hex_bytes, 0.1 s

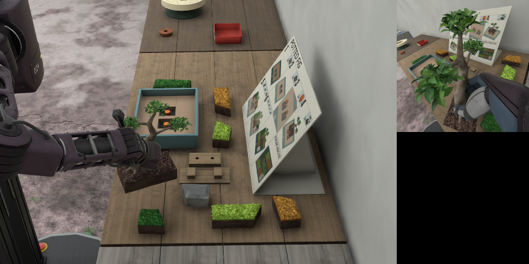R -165 778 967, -48 67 57, 87 31 37, 17, tips 13 26 104, 20 56 105, 5 54 105, -9 35 47, -18 35 43. Base. Camera 957, -1 59 80, 100 2 0

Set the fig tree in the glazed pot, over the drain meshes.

7FC8067FE7FB7F1804F9F8008008008008008008008008008008008008008008007E38627F1
